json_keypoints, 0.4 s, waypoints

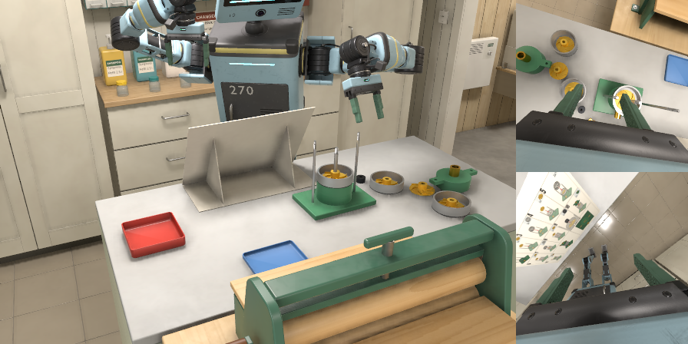R 402 -160 398, 0 0 -100, 0 -100 0, 110. L 486 425 267, 42 28 -87, 57 -82 1, 68. Base. Camera 1927 348 794, -88 -16 -45, -18 98 -2
{"right": {"points": [402.3, -160.4, 517.5, 402.5, -95.0, 397.7, 402.1, -225.0, 397.3]}, "left": {"points": [435.6, 391.6, 370.8, 511.0, 388.5, 267.5, 460.4, 461.0, 266.3]}, "base": [0.0, 0.0, 0.000]}

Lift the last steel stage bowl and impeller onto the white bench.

{"right": {"points": [402.3, -160.4, 517.6, 402.5, -95.0, 397.8, 402.1, -225.0, 397.3]}, "left": {"points": [481.3, 332.2, 357.8, 554.7, 313.6, 254.7, 520.7, 395.2, 253.7]}, "base": [0.1, -0.1, 0.000]}
